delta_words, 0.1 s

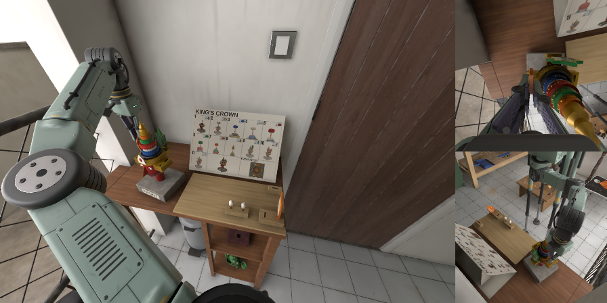R -335 322 521, 2 100 4, 91 0 -41, 4. Camera 567, 0 61 79, 100 0 0

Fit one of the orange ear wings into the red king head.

R down 6 away 1 close 4
